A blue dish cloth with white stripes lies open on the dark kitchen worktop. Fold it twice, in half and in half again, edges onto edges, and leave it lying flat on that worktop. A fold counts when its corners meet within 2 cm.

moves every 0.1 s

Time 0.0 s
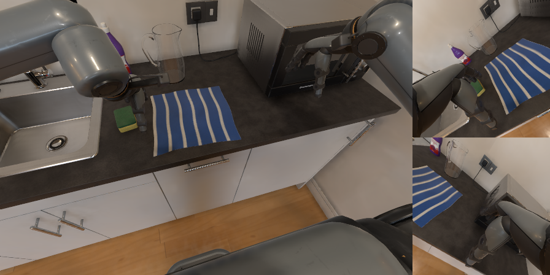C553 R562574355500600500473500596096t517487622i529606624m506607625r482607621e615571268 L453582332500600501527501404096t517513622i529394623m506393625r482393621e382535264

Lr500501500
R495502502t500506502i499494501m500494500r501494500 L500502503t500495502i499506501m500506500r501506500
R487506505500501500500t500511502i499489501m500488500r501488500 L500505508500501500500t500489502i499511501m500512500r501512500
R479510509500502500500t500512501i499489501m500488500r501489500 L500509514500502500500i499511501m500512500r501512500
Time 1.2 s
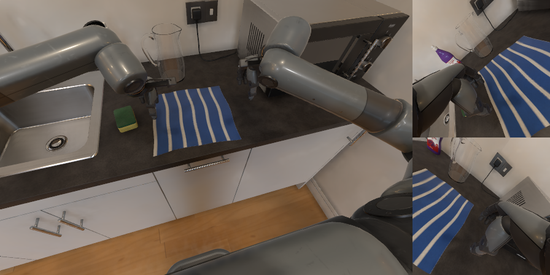C553 R526595369500600500479501598059t517510624i527586625m506587625r484586621e604568292 L453600355500600500521500402055t517487624i527417625m506415625r484414621e388544274

R462529515500502501500i500500499 L499523520500502500500t500506500i500497500m500499500
R467529514i500501500 L500522517t500506500
R472528511501501500500 L500521514501501500500
R479525508501502500500 L500518510501502500500
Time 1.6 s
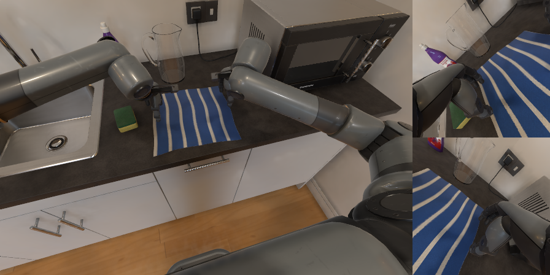C553 R512608375501600500482500598062t517508624i527586625m506586625r484586621e592577301 L453610362500600500519500402061t517491624i527414625m506414625r484414621e392549277

R485521505 L500514507
R491514503500501501500 L500509504500502500500
R495508502500502501500 L500506502500502500500
R498504501
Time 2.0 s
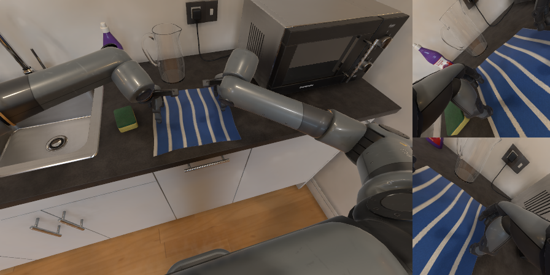C553 R508613376500600500484500599062t517508624i527586625m506586625r484586621e588581302 L453613364500600500516500401061t517492624i527414625m506414625r484414621e393551278

R500501500
hold
hold
hold
R500507499 L500506500
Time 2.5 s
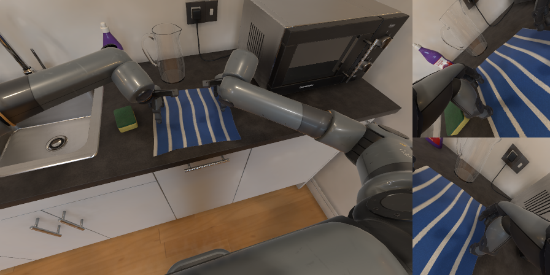C553 R508613376500600500484500599062t517508624i527586625m506586625r484586621e587581302 L453613364500600500516500401061t517492624i527414625m506414625r484414621e393551278

R501519498 L499516500
R501524498 L498520499
R501522499 L498518499
R500516499 L499514500
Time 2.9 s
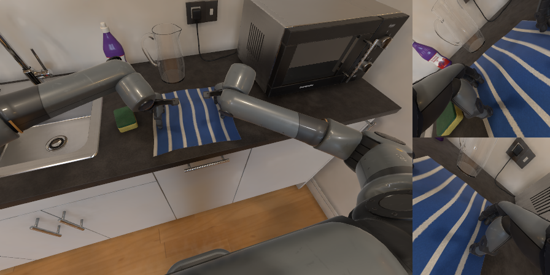C553 R509623376500600500484500599062t517508624i527586625m506586625r484586621e588584300 L452622364500600500516500401061t517492624i527414625m506414625r484414621e394554278

R500511499 L500509500
R500508499 L500505499
L500505499
hold
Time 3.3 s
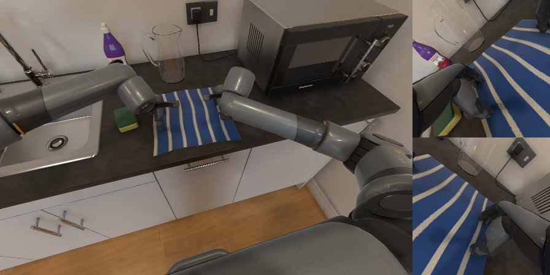C553 R509624376500600500484500599061t517508624i527586625m506586624r484586621e587585300 L452622365500600501516501401062t517492624i527414625m506414624r484414621e394555279

hold
R500506500t500498500
Lt500501500
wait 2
Rt500502500i500497500m500497501r500497500 Lt500498500i500503500m500503501r500503500
Rt500504500i500495500m500495500r500495500 Lt500496500i500504500m500505501r500505500
R500505500 Li500505500m500505500
Rt500504500i500495500m500495500r500495500 Lt500496500i500505500m500505500r500505500
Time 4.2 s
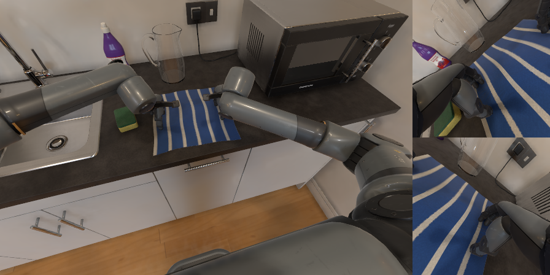C553 R508624376500600500484500599057t516509624i527583625m506582624r484582621e587585300 L452622365500600501516501401057t517490624i527417625m506417625r484418621e394555279

Rt500504500i500495500m500495500r500495500 Lt500496500i500505500m500505500r500505500
Rt501505500i500495500m500495500r500495500 L499504500i500505500m500505500r500505500
R501504500i500495500m500495500r500495500 Lt500496500i500505500m500505500r500505500
Rt501505500i500495500m500495500r500495500 Lt500496500i500505500m500505500r500505500
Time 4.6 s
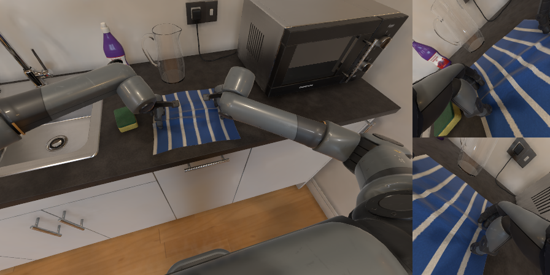C553 R508624376499600500484500599049t517511624i526578625m506577624r485576621e587585300 L452622364500600501516501401049t517487624i526421625m506423624r485424621e394555279

Rt500505500i500495500m500496500r500495500 Lt500496500i500505500m500505500r500505500
R500505501t500505500i499495500m500496500r500495500 Lt500495500i500505500m500505500r500505500
Rt500505500i499495500m500496500r500495500 Lt500495500i499505500m500505500r500505500
R500505501500500499500t500505500i499495500m500496500r500495500 L500505500t500495500i499506500m500505500r500505500
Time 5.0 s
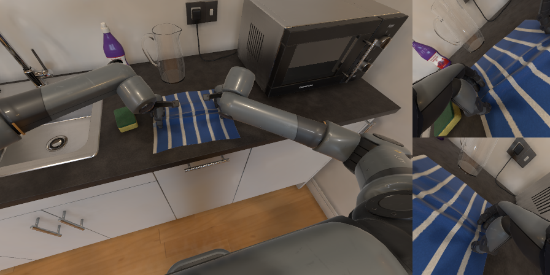C553 R508624376499600500484500599041t516515624i526572625m506571624r485570621e587585300 L452622364500600501516501401039t517483624i526426625m506429624r485430621e394555279

Rt500506500i499494500m500496500r500494500 Lt500495500i499506500m500505500r500505500
R501505500t501506500i499494500m500496500r500494500 Lt500494500i499506500m500505500r500505500
Rt501506500i499494500m500496500r501494500 L499505500t500494500i499506500m500505500r500505500
R501505501t501506500i499494500m500496500r501494500 Lt500494500i499506500m500505500r500505500
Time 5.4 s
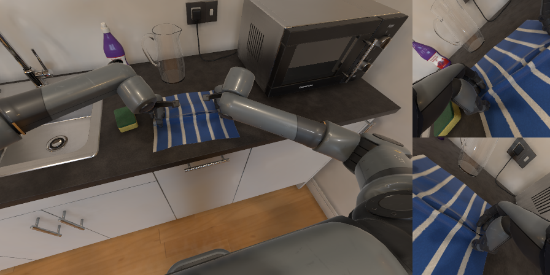C553 R508624376500600500484500599030t516519624i525566625m506566624r486562621e587585300 L453622365500600501516501401027t516477624i525433625m506435624r486436621e394555279

Rt500506500i499494500m500496501r501494500 L499504500t500494500i499506500m500505500r500505500
R501504501t500507500i499494500m500496501r501494500 Lt500494500i499506500m500505500r500505500
Rt500507500i499493500m500495500r501494500 Lt500493500i499506500m500505500r500505500
Rt500507500i499493500m500494500r501494500 L499505500t501493500i499507500m500505500r500506500
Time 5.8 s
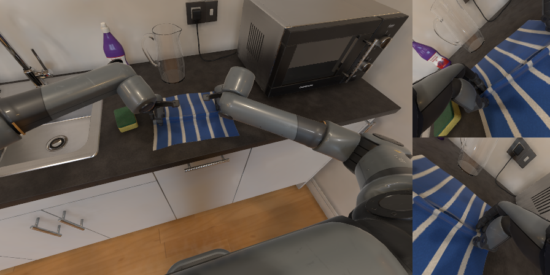C553 R508624376500600500484500599018t516525624i524558625m506561625r487555621e587585300 L453622364500600501516501401014t516471624i525439625m506442625r486442621e394555279

Rt500507500i499493500m500494500r501494499 Lt501493499i499507499m500505500r500506500
Rt500507500i499493499m500494500r500495499 Lt500493499i499507499m500505500r501506500
R501505501t501507499i499493498m500494499 Lt500494500i499507500m500505500r501506500
Rt501508499m500494499r500498500 L499504500m500505500
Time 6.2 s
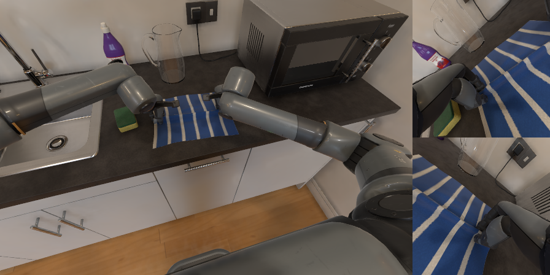C553 R509624376500600500484500599004t516531624i524550625m506554625r487548621e587585300 L453622364500600501516501401000t517463624i524447625m506448625r487450621e394555279

Rm500494499 Lt500495500i500506499m500505500
Rt500503500i500499500m500497500 Lt500493500
R500504501t502518494i499490496m500496498 L499505500t501488496i499508497m500504498
Rt504533486i498481491m500492495 Lt503471488i499517493m500509495
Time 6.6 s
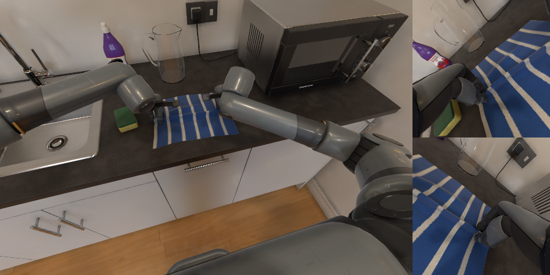C553 R508624376500600500484500599000t516534624i524550625m506550625r487547621e587585300 L453622365500600501516501401000t517462625i524448625m506450626r487452621e394555279

Rt506542478i498476487m500488493 Lt506458477i498526487m500514492
Lt507456475i498527486m500515492
R501504501 Li498527486
R501505501 L498504500
Ri498475486
hold
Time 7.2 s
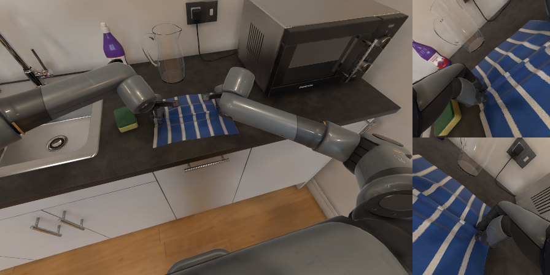C553 R508624376500600501484499599000t516536623i524550625m506550625r487547621e587585300 L453622364500600501516500401000t517461624i524449625m506450625r487452621e394555279

hold
R501498501495500499500 L499498500495500499500
R501491500491499498500 L499491500491499498500
R500481498491499498500 L500481499491499498500
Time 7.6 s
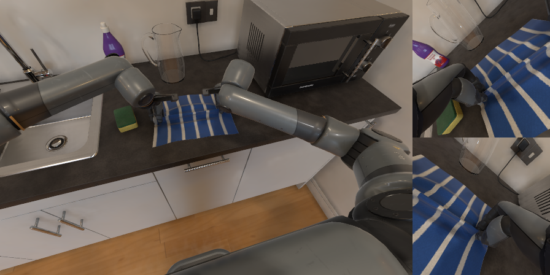C553 R509621375502600492483508598000t516537623i524550625m506550625r487547621e586584301 L453619363502600492517492402000t517461624i524449625m506451625r487452621e395554278

R500472494491499498500 L501473494491499499500
R501465487490498498500 L502465488490498499500
R503462481490498499500 L503462482490498498500
R504464476490498498500 L504464477490499498500
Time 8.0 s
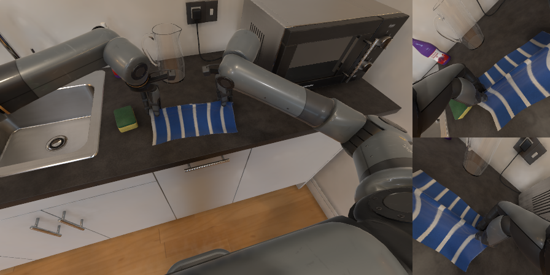C553 R510606368504597478482522596000t516537623i524550625m506550625r487547621e585578306 L454604357505597478519478404000t517461624i524449625m506450626r487452621e394548279

R504467473490499498500 L505468473490499499500
R504471469490499498500e506485503 L505471469490499499500
R505475466490498498500e512475502 L505475466490499498500
R505481468490498498500e515469501 L506480468490499498500
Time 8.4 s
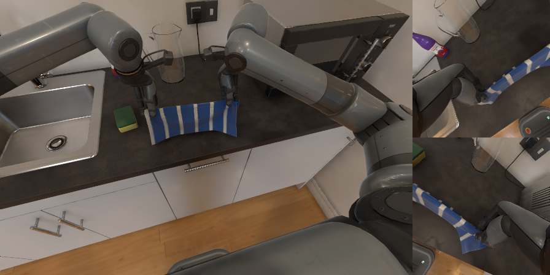C553 R512594354508593465480536591000t516537623i524550625m506550625r487547621e588571307 L456592343508593465519464409000t516461624i524449625m506450626r487452621e392543277

R504486472491499498500e513470500 L505486473491499499500
R503491479494500499500e511475498 L503492480494499499500
R502494486e508485497 L502495486
R501498492 L501498492
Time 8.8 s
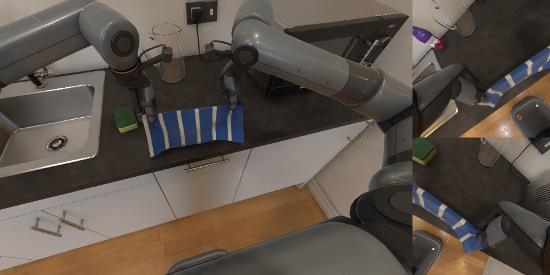C553 R513591346509590458481543588000t516537623i524550625m506550625r487547621e593561306 L458589335510590458520457412000t516461624i524449625m506450626r487452621e390541275

hold
L500500500
hold
R500500500
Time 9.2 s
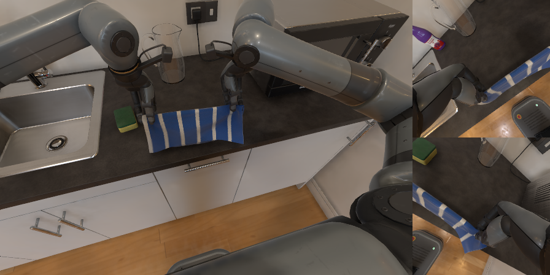C553 R513591346509590458481543588000t516537623i524550625m506550625r487547621e594561306 L458589334509590458520457412000t516461624i524449625m506450626r487452621e390541275

hold
hold
hold
hold
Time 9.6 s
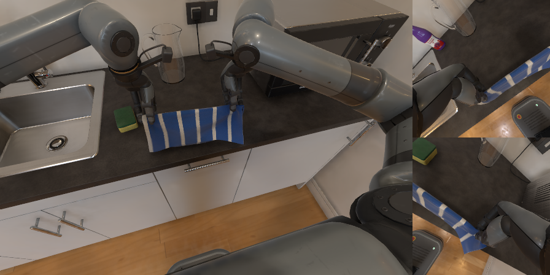C553 R513591346509590458481543588000t516537623i524550625m506550625r487547621e594561306 L458589334509590458520457412000t516461624i524449625m506450626r487452621e390541275

hold
hold
hold
hold
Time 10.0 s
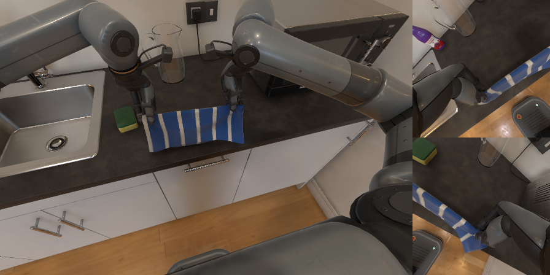C553 R513591346509590458481543588000t516537623i524550625m506550625r487547621e594561306 L458589334509590458520457412000t516461624i524449625m506450626r487452621e390541275

hold
R498504509 L498504509
R496509519 L496509519
R494513527 L494514527
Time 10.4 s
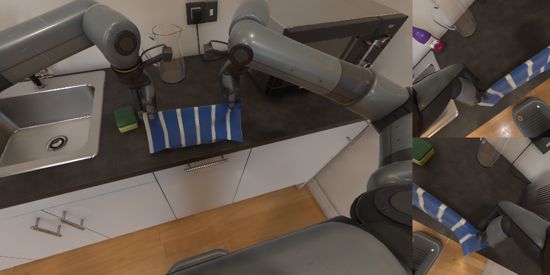C553 R512593351509590458481543588000t516537623i524550625m506550625r487547621e592562308 L457592340509590458520457412000t516461624i524449625m506450626r487452621e391542277

R493516532 L493516532
R492517535 L493518535
R492518536 L493519535
R493519536 L492520535
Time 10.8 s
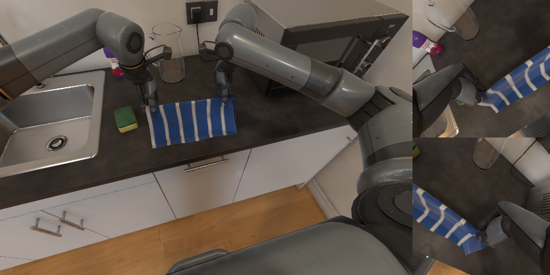C553 R509601366509590458481544588000t516537623i524550625m506550625r487547621e583565312 L453600355509590458520457412000t516461624i524449625m506450626r487452621e398546282

R493521535 L492521535
R492522534 L493522534
R492524533 L493523533
R493524531 L493525532
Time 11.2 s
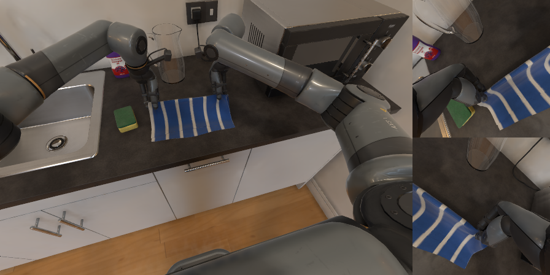C553 R506610379510590458481544588000t516537623i524550625m506550625r487547621e573567317 L450608368509590457520456412000t516461624i524449625m506450626r487452621e409550288

R493524529 L494525530
R495522525 L496522525
R496518520501500501500 L497518520
R497514514 L497513514
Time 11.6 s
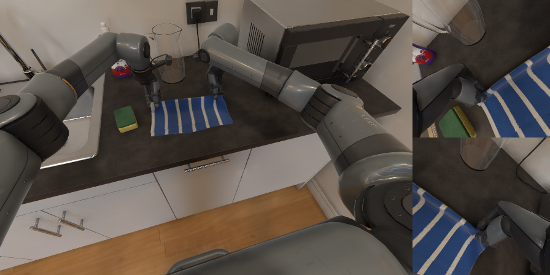C553 R503621391509590458481543588000t516537623i524550625m506550625r487547621e563569320 L448619380509590457520456412000t516461624i524449625m506450626r487452621e424554293

R498509509 L498509509
R499504504
L500501501
hold
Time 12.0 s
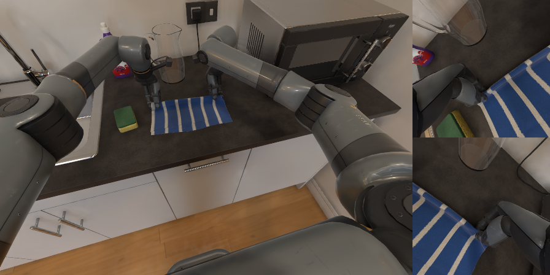C553 R503622393509590458480543588000t516537623i524550625m506550625r487547621e560569320 L447621382509590458520457412000t516461624i524449625m506450626r487452621e429555294

hold
R500500500t502519492i499489495m500498496
Rt497497500i501507502m500492494
Ri501506501m500490493
Rm500489492
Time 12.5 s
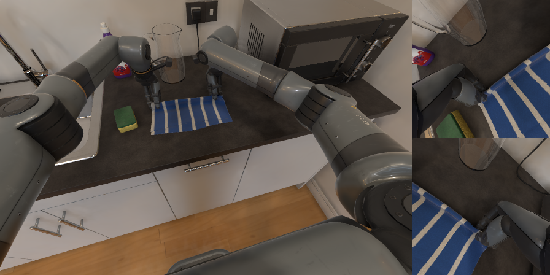C553 R503622393509590458481543588001t515534623i524555626m506549622r487547621e560569320 L447621382509590458520457412000t516461624i524449625m506450626r487452621e429555294

Rm500491493
Ri500497498m500493493
Ri500495497m500493493
Ri500494497m500493493
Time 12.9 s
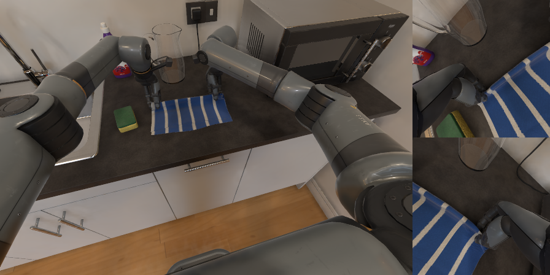C553 R503622393509590458481543588001t514530624i524552623m506543617r487547621e560569320 L447621382509590458520457412000t516461624i524449625m506450626r487452621e429555294

Ri500494497m500494493
Ri500494496m500494493
Rm500494493
Ri500496497m500494493
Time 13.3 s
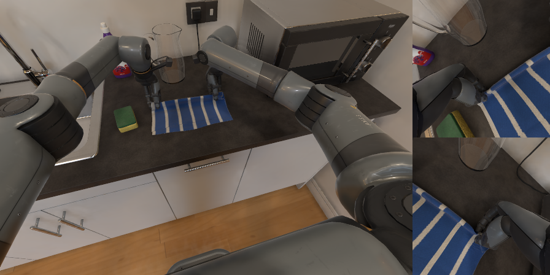C553 R503622393509590458481543588000t514529624i523546619m506541613r487547621e560569320 L447621382509590458520457412000t516461624i524449625m506450626r487452621e429555294

Ri500496496m500494493
Ri500496496m500494493
Ri500496496m500495493
Ri500495496m500495493
Ri500495495m500495492
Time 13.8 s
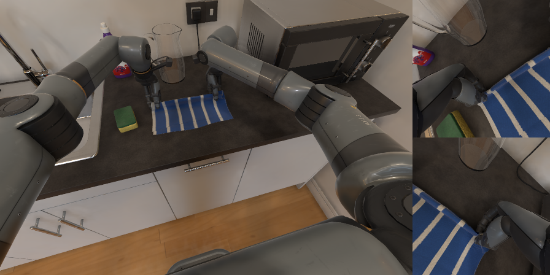C553 R503622393509590458481543588000t513528624i523542615m506540609r487547621e560569320 L447621382509590458520457412000t516461624i524449625m506450626r487452621e429555294

Rm500495492
Ri500496496m500495493
Ri500496495m500496492
hold
Rt505499499i503533514m500534523r498519501
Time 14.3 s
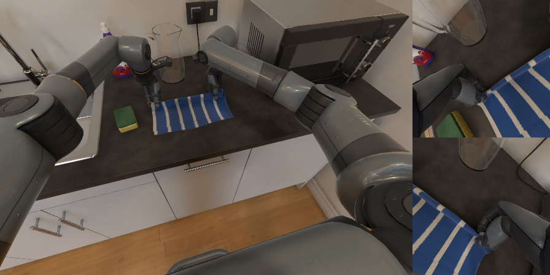C553 R503622393509590458481543588000t513528624i523540611m506539603r487548621e560569320 L447621382509590458520457412000t516461624i524449625m506450626r487452621e429555294

R500499501t506493499i504542516m500543525r498524501
Rt505491499i503538510r498519500
R499499501t501494500i501510501m500511502r499509499
R500501501t499498500i500501499m500500498r500504499
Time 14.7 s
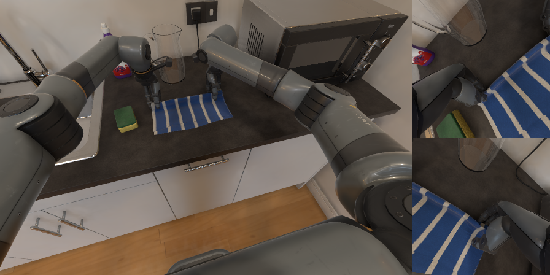C553 R503621394509591459481542588039t518521623i526576625m506576626r485571621e559569321 L447620382509590458520457412000t516461624i524449625m506450626r487452621e429555295

R500501502i500497499m500497498
Rm500497499r500501500 L500500501
Ri500498500
hold
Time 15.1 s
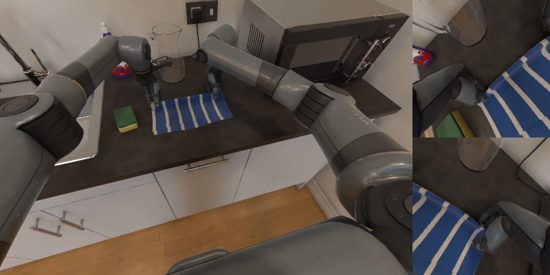C553 R503622394509590458481543588036t517521623i526573624m506573624r485572621e559569320 L447621382509590458520457412000t516461624i524449625m506450626r487452621e429555294

Rm500499500
hold
hold
R500499500t500494500i501506500m500507500r499507500 Lt506463480i498521489m500510493r500497500
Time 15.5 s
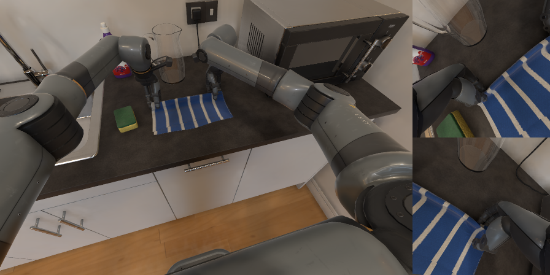C553 R503622394509590458481543588035t517521623i526572625m506572624r485572621e559569321 L447621382509590458520457412000t516461624i524449625m506450626r487452621e429555294

Rt500488500i501512500m500512500r499512500 L500499500t502489494i500500499m500492499r499484502
R500498500t500488500i501512500m500512500r499512500 L500498499t500521500i502475501m500471500r497468501
R500498500i501509500 L500498499t500534500i503469500m500467500r497468500
R500498500i501507500 L499498500t500535500i503474499r498480498
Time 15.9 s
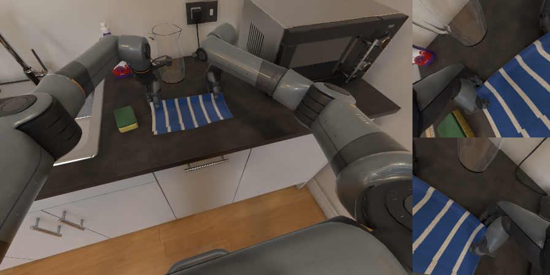C553 R503621394509591458481543588059t517509623i527584625m506585625r484585621e559569321 L447620382509590458520457412042t517482624i526426626m506422625r484420622e429555295

R500498500500498500500i501506500 L500497500t500518499i502484498m500488499r499490498
R500495500501490502500m500501500 L500493499i501488498m500492499
R499490499503482505500i500501500 L500487497t500501500i501491499
R498484497504478506500i500498500e514494499 L500478491t500499500i500498500m500499500
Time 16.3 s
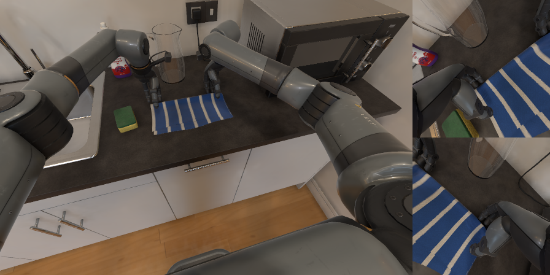C553 R502618394512592463462539584063t517508623i527588625m506586624r484586621e562568320 L448615380509590458520457412066t517493623i527411624m506412624r484414621e426553294

R497480495504477506500 L501473484i500502501m500501500
R493476493504477506500 L500469475
R488475491503477506500i500499500 L500468467m500501500
R482479488503478506500 L500470462i500501500
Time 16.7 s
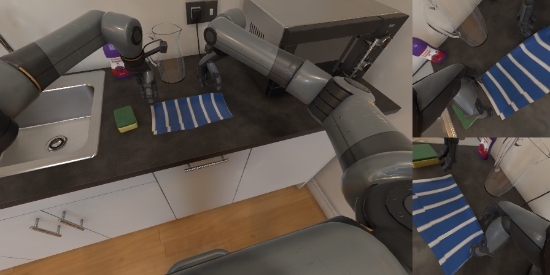C553 R499607391515595473432530567062t517508623i527586625m506586624r484586621e566565320 L448602369509591459520458411063t517492623i527413625m506413624r484414621e409547289

R478485486504478506500 L500473459
R476492484504477506500 L500476457
R474499483503477506500 L500478456
R474505484503478506500 L500480455
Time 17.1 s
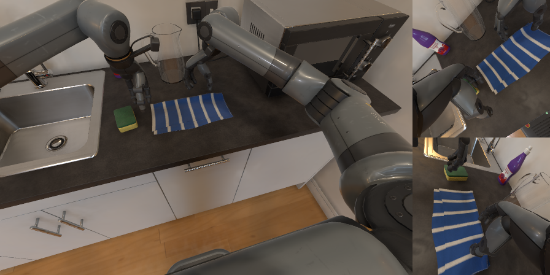C553 R487605384514598484410519540062t517508623i527586625m506586624r484586621e564566320 L448591350509591459520458411062t517492623i527414625m506414624r484414621e394542279

R476510485503478506500 L500481456
R482514488503478506500 L500484459
R487517491504477507500 L500487464
R493516495504477507500 L500490471
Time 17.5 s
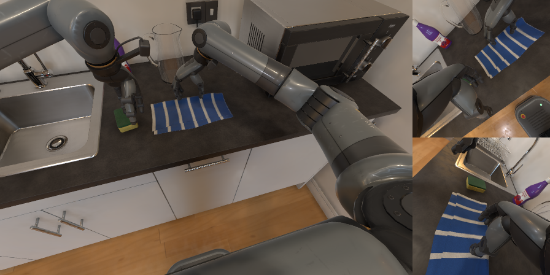C553 R480611380508599493401509507062t517508623i527586625m506586624r484586621e561570320 L448585333509591459520458411062t517492623i527414625m506414624r484414621e385539270

R497513498504478506500 L501493479
R499509499504478506500 L501495487
R500505499503479506500 L500497493
R501501500502487503500e495496502
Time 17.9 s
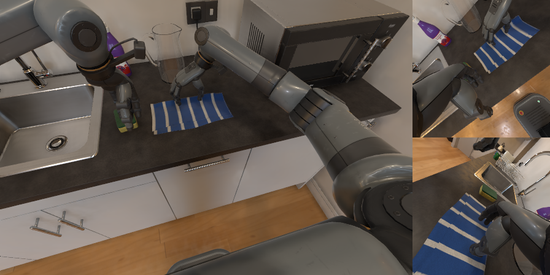C553 R479615379501600500403500476062t517508623i527586625m506586624r484586621e558572320 L448583327509590458520457412062t517492623i527414625m506414624r484414621e382537266

R500500500501495501500 Le500504501
hold
hold
R499499505503501501500t500498500i500502500m500502500r500503500 L508504504503500501500
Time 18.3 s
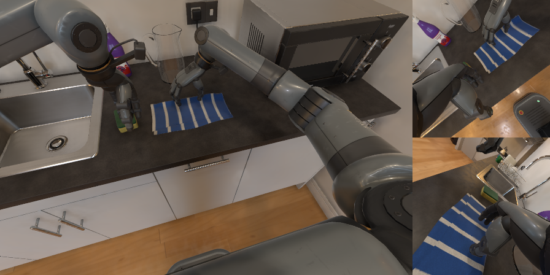C553 R479615380500600501403500475062t517508623i527586625m506586624r484586621e557571320 L448584328509591459520458412062t517492623i527414625m506414624r484414621e382539266

R497498510506501502500t500492500i501508500m500508500r499508500 L516510509506499502500
R495497515506501502500t500487500i501513500m500513500r499512500 L523515513507499502500
R493497519506501502500t500484499i501512500m500516500r499515500 L528518517506499502500
R491498523507502503500t500487499i501509500m500513500r499514500 L532523520507499501500
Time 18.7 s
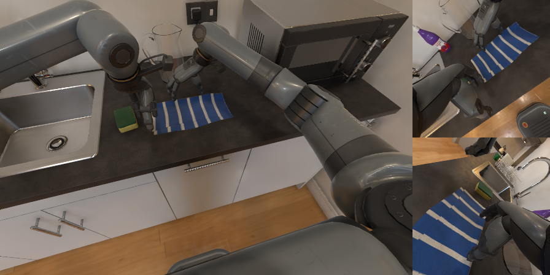C553 R476614387497599510403499476092t517492623i528600625m506602625r483601621e554570321 L459591335507594468522467408062t517492623i527414625m506414624r484414621e388541273

R490499525507502503500i501507499 L534527521507499501500
R490501526507501503500t500497499 L534530520507499501500
R491506523507501502500 L532532519507499502500
R494513514507501502500 L528532517507499502500
